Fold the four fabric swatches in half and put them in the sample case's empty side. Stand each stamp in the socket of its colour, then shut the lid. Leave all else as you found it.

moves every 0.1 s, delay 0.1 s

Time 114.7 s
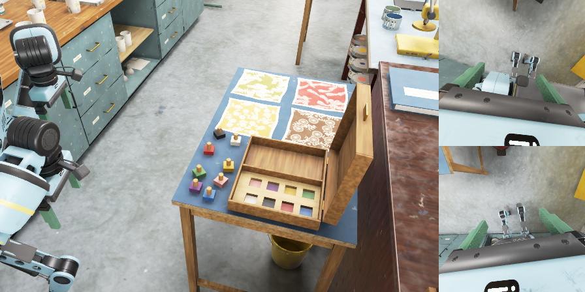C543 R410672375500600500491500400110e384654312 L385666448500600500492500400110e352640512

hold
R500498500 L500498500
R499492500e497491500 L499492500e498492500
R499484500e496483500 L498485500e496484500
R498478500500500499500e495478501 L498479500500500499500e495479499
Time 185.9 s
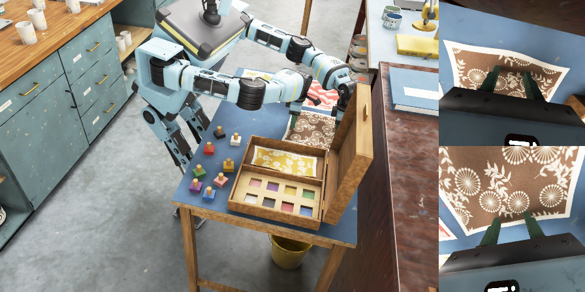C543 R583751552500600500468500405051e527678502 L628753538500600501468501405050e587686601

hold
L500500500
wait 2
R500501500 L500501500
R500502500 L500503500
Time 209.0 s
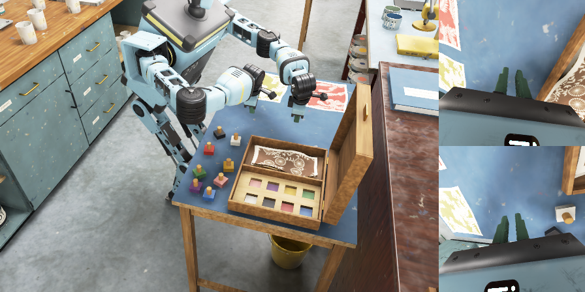C543 R536729549509595530473531409016e478672475 L581731536508595529473531409016e551674590

B477538499
B477537499
B478536500
B479535500
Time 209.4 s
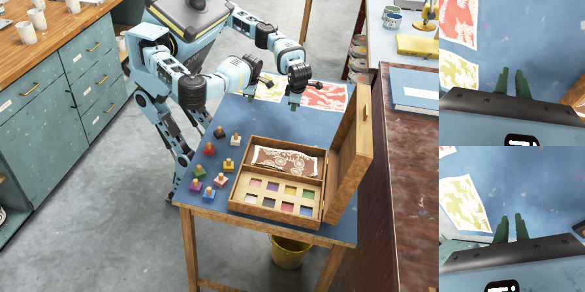C543 R536729569509595530473531409016e477672495 L581731555509595529473531409016e551674609

B480533500
B481531499
B482530499
B483527499
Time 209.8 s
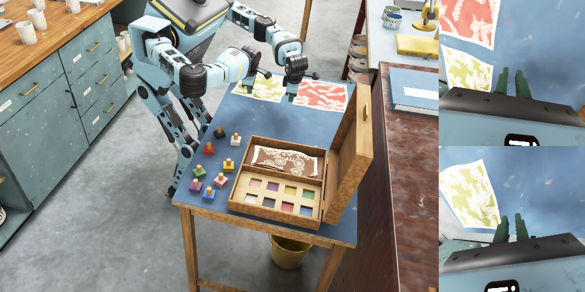C543 R535729585509595530473531409016e477672512 L581731572509595529473531409016e551674626

B485525500
B486522500
B488519500
B490516500
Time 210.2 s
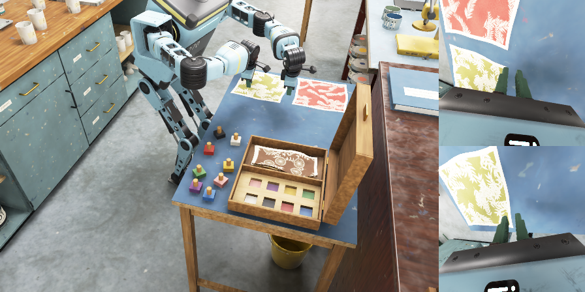C543 R535729598509595530473531409016e477672525 L581731584509595529473530409016e551674639

B492514500
B494511499
B496507499
B497504500
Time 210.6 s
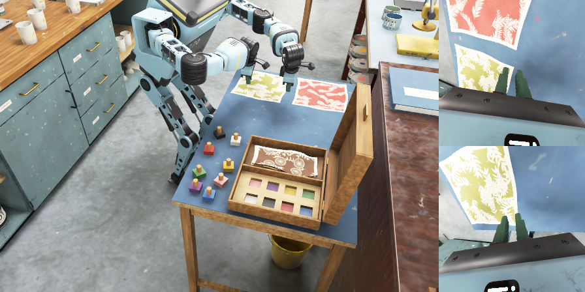C543 R535729604509595530472531409016e477672532 L581731590509595529473530409016e551674646

hold
hold
hold
R500502504499500500535 L500502504499500500534
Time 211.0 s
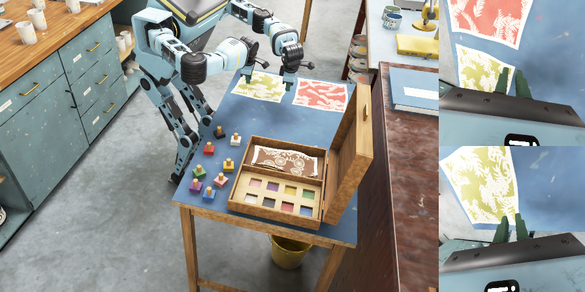C543 R535729605509595530473531409016e477672534 L581731591509595529473531409016e551674647

R499504510498500501500 L499504509498500501500
R499507517496500501500 L500506516496501501500
R498509521495501502500 L499508520495501501500
R498509522495501502500 L498509521495501502500
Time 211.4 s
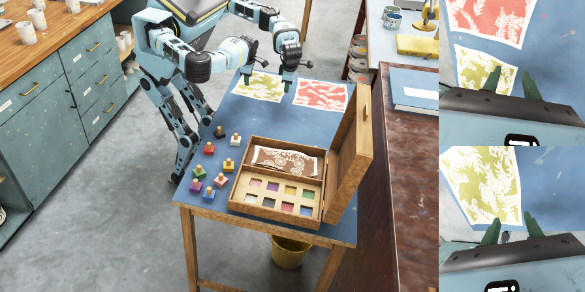C543 R535731610508596526472527408051e480672536 L580733596508596525472527408050e559675655

R498509522495501502500 L498509521495501502500
R498509522495501501500 L498509521495500502500
R498509522495501501500 L498509521495500502500
R498510521495501502500 L498509521495501502500
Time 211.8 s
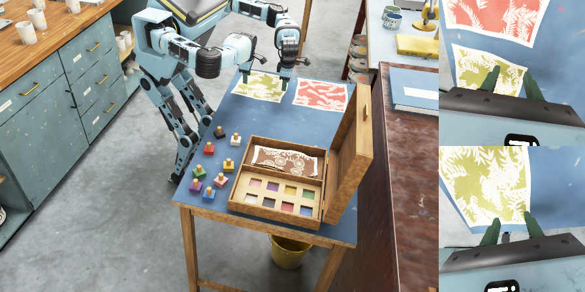C543 R534735620506598518470519407051e490671544 L579737605506598518470519406050e570677670

R498510521495501502500 L498509521496501502500
R498509522495500502500 L498509520496501502500
R498509522495500502500 L498509520495501502500
R498509522495501501500e519498526 L499509521495501502500
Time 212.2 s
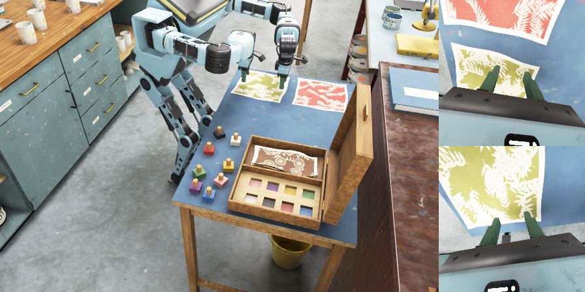C543 R533739629503599510469510406051e499672553 L578741614504599510468511406050e576680683

R498509522495501501500 L499509521495501502500
R499508519495501501500 L498508519496500502500
R499507517496500502500 L498507516497500502500
R499505513497500501500 L499505511497501501500
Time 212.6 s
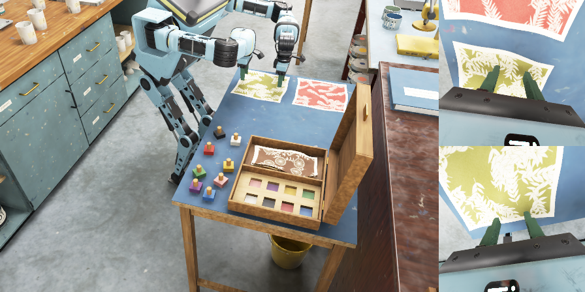C543 R532743638501600502467503406051e506672564 L577745623501600504467504406050e580684696

R499503508 L500504508
R499501504499500500500
L499501501
hold
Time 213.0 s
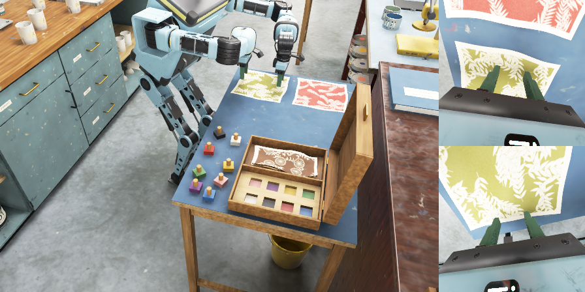C543 R532744641500600500467500406051e509673570 L577746626501600501466501406050e581685701

L500500500
R500501500
R500503500 L500503500
R501506501 L501506501
R501509502 L501509501499500500500
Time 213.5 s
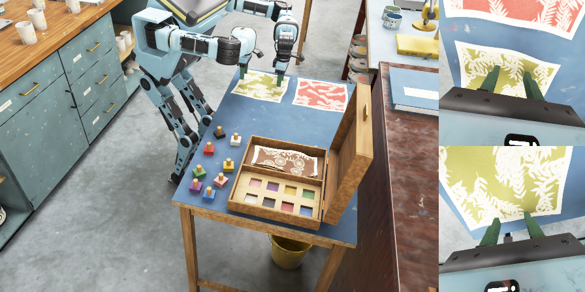C543 R532745641500600500467500406051e509673570 L577747626500600501466502406050e581685701

R501511502500501500500 L501511502
R501511502 L501511502
R500510502 L500510501500499500500
R500508502 L500508501
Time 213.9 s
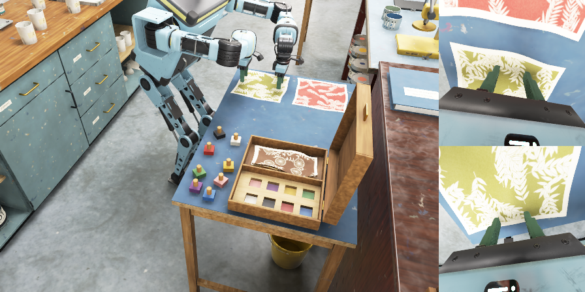C543 R532749642500600500466500406051e510676571 L577751626501600501466501406050e580687702

R500505501 L500505501
L501502500
R500501500
hold
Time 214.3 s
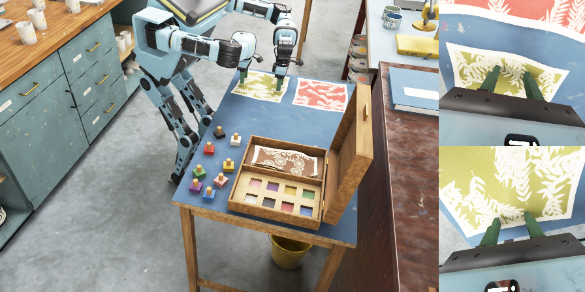C543 R532752643500600500466500406051e510677572 L577753627500600501467501406050e580688702

hold
hold
R500501500 L500501500
R500502500 L500503500
R500503500 L500504500
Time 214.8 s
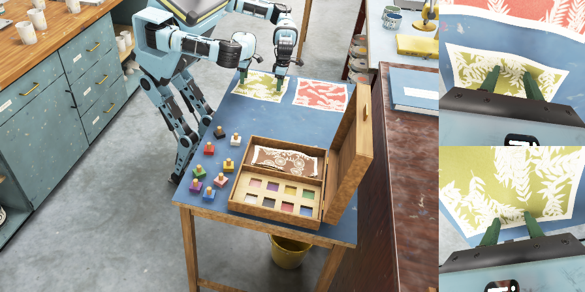C543 R532752643500600500466500406051e510677572 L577754627500600501467501406050e580688702

R500503500 L500504500
R500503500 L500503500
R500502500 L500503500
R500503500 L500504500
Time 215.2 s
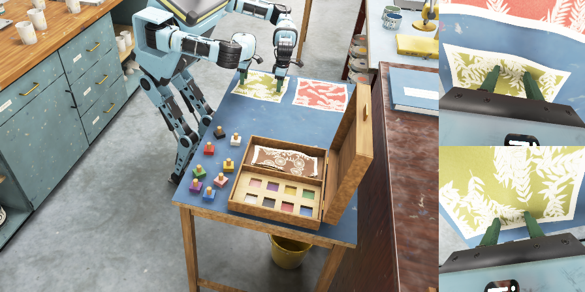C543 R532753643500600500466500406051e510678572 L577755627501600501467501406050e580689702

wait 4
L500503500
hold
hold
R500502500500500500495 L500503500500500501495
hold
R500502500500500500495 L500503500500500500495
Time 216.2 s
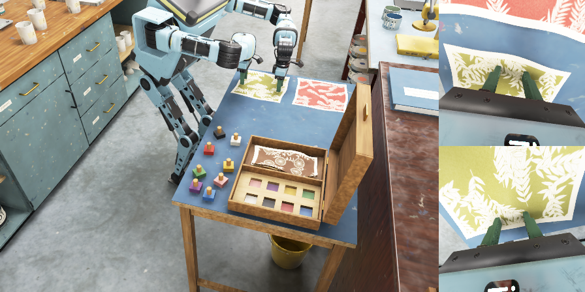C543 R532753643500600500466500406046e510678572 L577755627500600501467501406046e580689702

hold
R500503499500500500495 L499504500500500500495
hold
R500503499500500501495 L500503500500500501495
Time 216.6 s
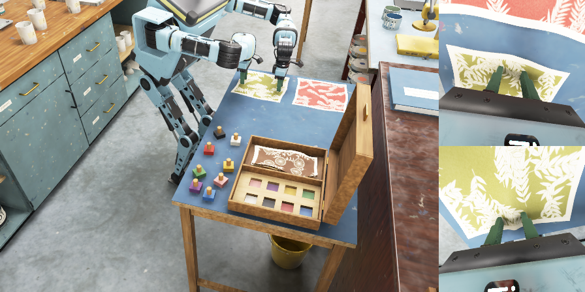C543 R532753643500600500466500406038e510678572 L577755627501600501467501405037e580689702

hold
R500502500500500500495 L500503500500500500495
hold
R500503499500500500495 L500503500500500501495
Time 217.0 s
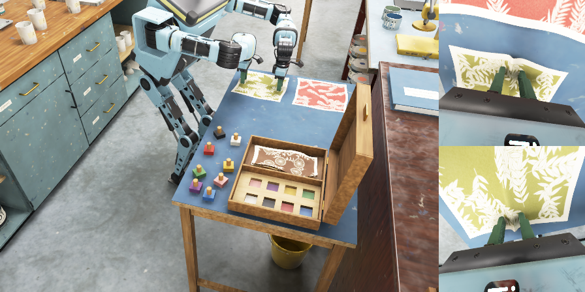C543 R532753643500600500466500406029e510678572 L577755627501600501467501405029e580689702

hold
R500503499500500500495 L500504500500500500495
hold
R500503500500500500495 L499503500500501500495
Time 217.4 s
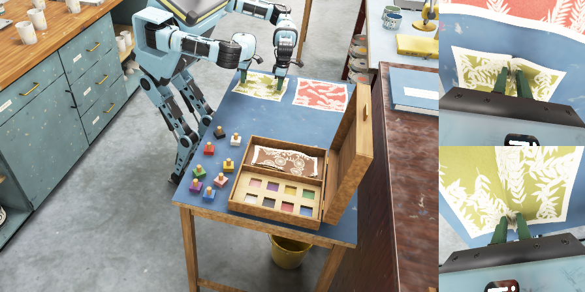C543 R532753643500600500466500406021e510678572 L577755627501600501467501405020e580689702

hold
R500502500500500500495 L500503501500500501495
hold
R500503499500500500497 L500503500500500500497
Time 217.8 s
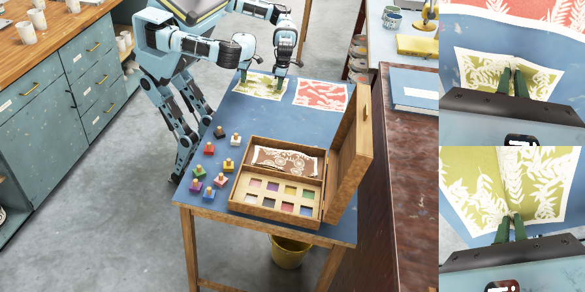C543 R532753643500600500466500406012e510678572 L577755627500600501467501406011e580689702

hold
R500503500500500500497 L500504500500500500497
hold
R501502500500500500497
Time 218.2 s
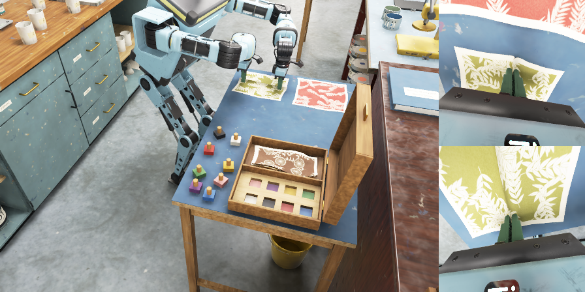C543 R532753643500600500466500406003e510678572 L577755627501600501467501406003e580689702

L500503500
R501503500 L500503500500500501497
R501503500500500500505
hold
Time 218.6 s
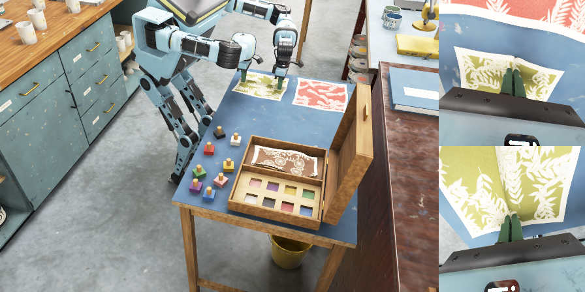C543 R532753643500600500466500406003e510678572 L577755627500600501467501406002e580689702

L500504500500500500505
hold
R501502500
L500503500
R501503500
hold
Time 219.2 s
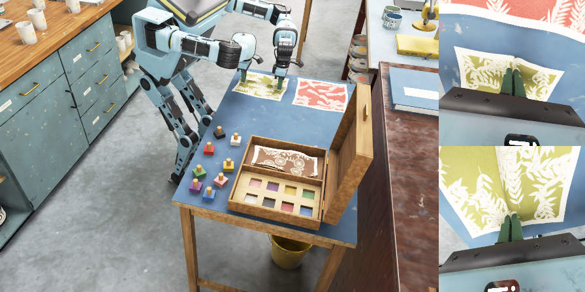C543 R532753643500600500466500406003e510678572 L577755627501600501467501406003e580689702

L500504500
hold
R501502500
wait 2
R501498500 L500500500
R501494500 L500495500
R500488500 L500488500
R500483500 L500482501
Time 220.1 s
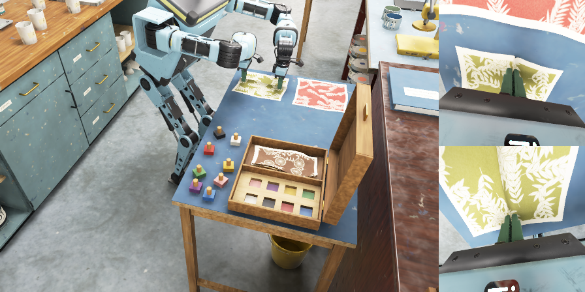C543 R532751643500600500466500406003e510677572 L577754627500600501467501406002e580689702

R500481500 L500481501
R500481500 L499481500
R500481500 L500481500
R500481500 L500481500
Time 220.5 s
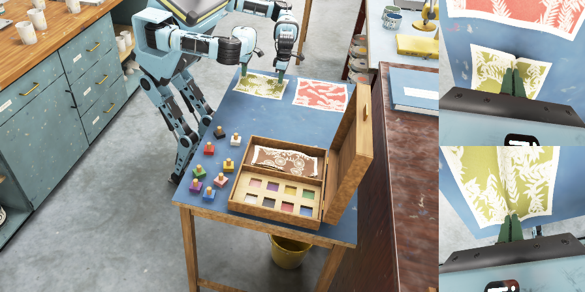C543 R532743643500600500466500406003e510673571 L577745627500600500467501406002e581685703

R500482500 L500482500
R500482500 L500482500
R500481500 L500481500
R500481500 L500481500
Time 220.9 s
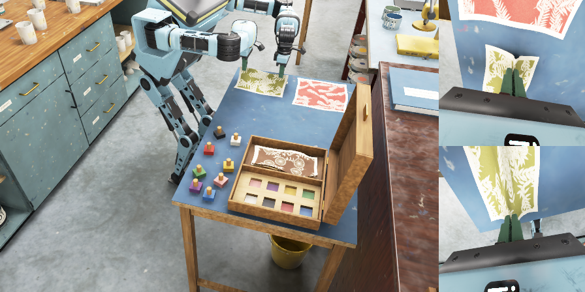C543 R532735643500600500466500406003e509669570 L577737627500600500467500406002e581681703

R500481500 L500481500
R500482500 L500482500
R500482500 L500482500
R501482500 L500482500
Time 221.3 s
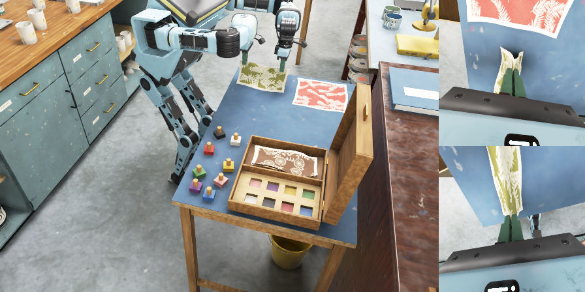C543 R532726643500600500466500406003e509664570 L577729627500600500467500405002e582677703

R502483499500499500500 L502483500
R503484498500498500500 L504484500500499500500
R506484497500498500500 L506484499500498500500
R508484495500498500500 L509484498501498500500
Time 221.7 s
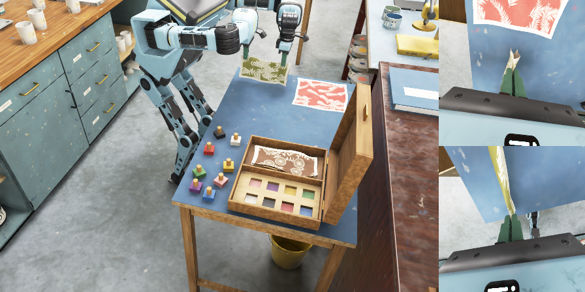C543 R533719642500600500468500405003e508661569 L578721627500600500468500405002e582674703

R510484494500498500500 L511484498501498500500
R510485494500498500500 L511485497500498500500
R510487495500498500500e498492499 L511487497
R510489495e498492499 L511488498500499500500
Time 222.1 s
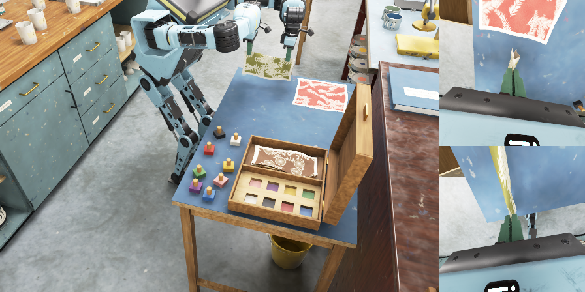C543 R538712640500600500471500404003e507658569 L583714625500600501471501404002e582670701

R508492496500499500500 L509491499
R505494497 L506495499500499500500
R503497498 L503498499
hold
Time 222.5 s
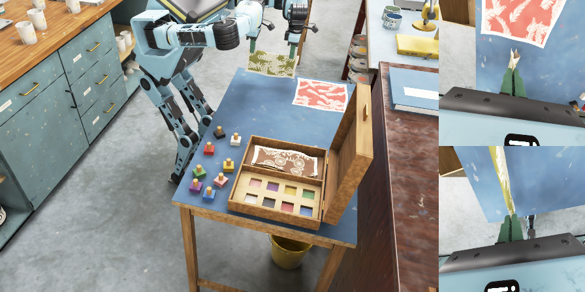C543 R541709638500600500472500404003e507655569 L587711625500600501472501404002e581668700

hold
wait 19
B501498500
B503496500
B504493500
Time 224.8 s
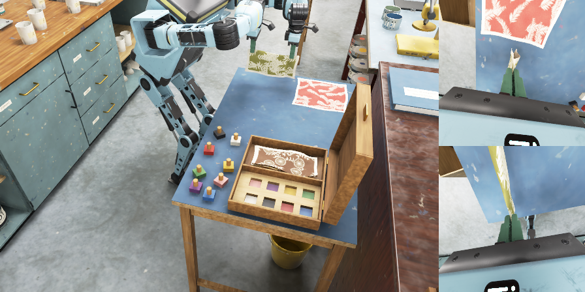C543 R541709638500600500472500404003e507655568 L587711625500600501472501404002e581668700

B506489500
B508486500
B510483500
B512481500
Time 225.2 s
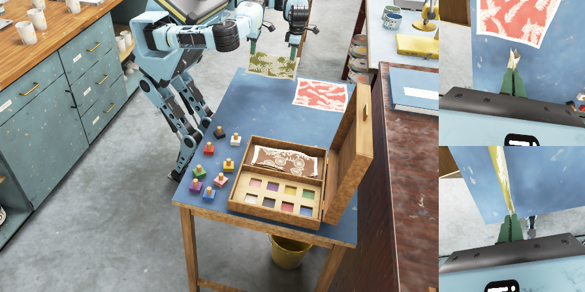C543 R540709633500600500472500404003e507655563 L586711620500600501472501404002e581668695

B514478500
B515475500
B516473500
B517471499
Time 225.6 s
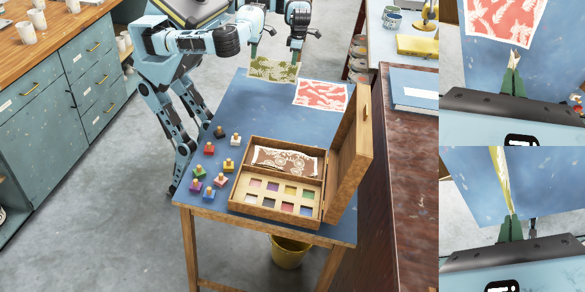C543 R541709622500600500472500404003e507655552 L587711609500600501472501404002e581668684

B519469499
B520467500
B521466500
B522464500
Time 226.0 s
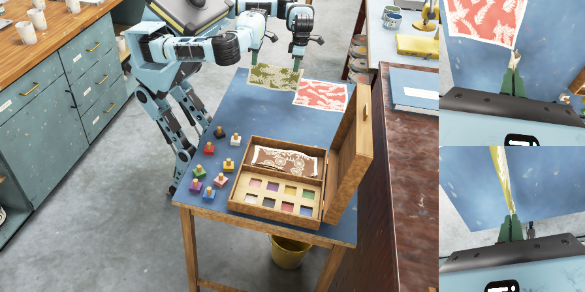C543 R541709606500600500472500404003e506655536 L586711593500600501472501404002e581668668

B523463500
B523462500
B523461500
B523461500
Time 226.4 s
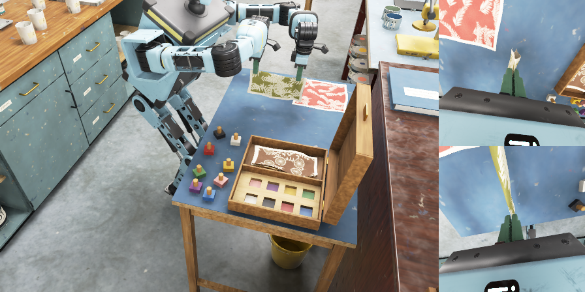C543 R541709587500600500472500404003e506655517 L587711573500600501472501404002e581668649

B523461499
B524461499
B524461500
B523462500
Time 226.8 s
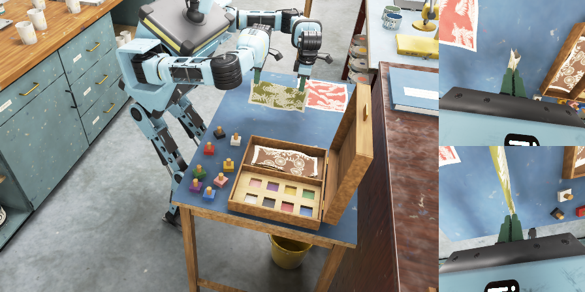C543 R540709566500600500472500404003e506655497 L586711553500600501472501404002e581668628

B522463500
B522464500
B521465500
B520466499
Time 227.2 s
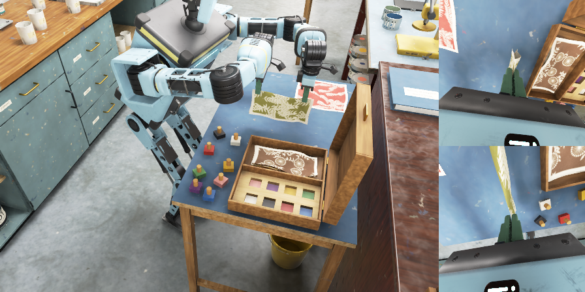C543 R540709547500600500472500404003e506655478 L586711534500600501472501404002e581668609

B519468499
B518470500
B517473500
B516475500
